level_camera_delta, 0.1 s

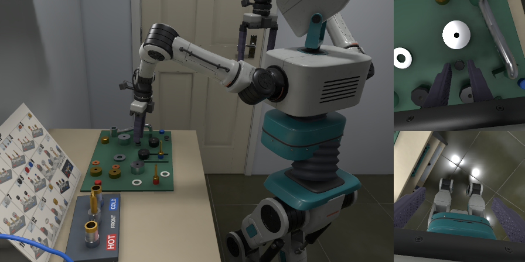R 243 323 1299, 0 100 0, 86 0 51, 128. L -196 638 1199, -12 99 2, 18 0 98, 31. Base. Camera 685, 3 45 89, 100 -6 0

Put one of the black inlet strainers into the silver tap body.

R500500500 L501512500500500500500
